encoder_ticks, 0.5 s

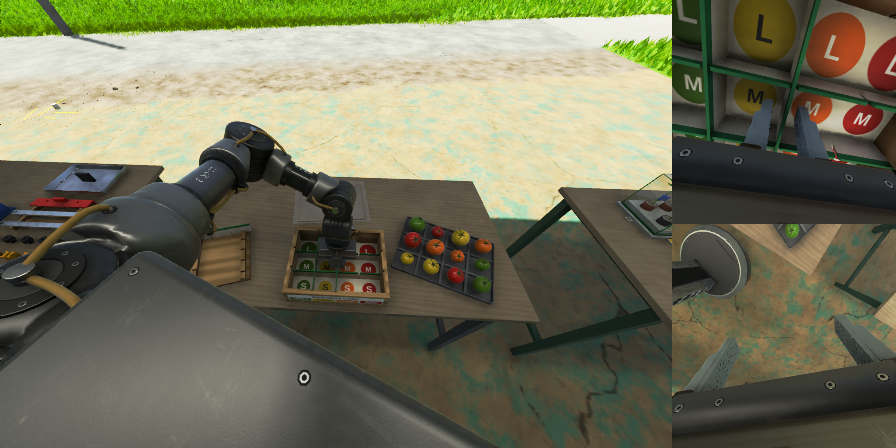R joints 157 33 -141 98 -81 50 -112, 461 -370 549, 0 0 -100, 91 -42 0, 110. L joints 78 25 -113 103 -65 -17 10, 443 188 42, 0 0 -100, 40 -92 0, 26. Torso joints 851. Base. Head 26 52. Camera 118 33 719, 55 27 -79, 44 -90 0
3833,2425,440,3165,1127,2613,778,110,2932,2337,762,3221,1314,1853,2156,26,851,0,0,2048,2346,2640

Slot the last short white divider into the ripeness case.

3834,2425,440,3166,1127,2613,778,110,2967,2346,775,3264,1283,1873,2195,26,851,0,0,2048,2346,2640
